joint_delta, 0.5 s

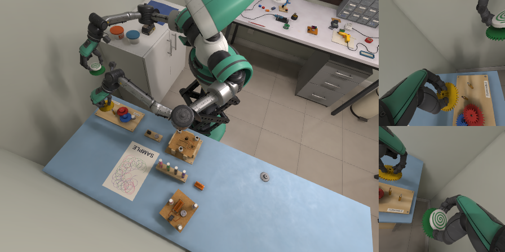R joints 85 55 -62 94 -110 73 -159, 607 -247 1016, 0 0 -100, 97 25 0, 48, tips 15 16 124, 24 79 125, 7 79 125, -10 43 56, -22 42 51. L joints 87 18 -70 80 50 -77 44, 623 -13 970, 0 0 -100, -97 25 0, 13, tips 15 -31 124, 24 -59 125, 7 -59 125, -10 -42 56, -22 -42 51. Torso joints 227. Base. Camera 513 625 1721, -26 -41 -87, -90 43 7

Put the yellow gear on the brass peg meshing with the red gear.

R500500500501500500500486t502522496i499489498m500489498r500500500l501500500 L446488475510454550519487t502481494i498510497m499510495r500500500l501500500 B500500500
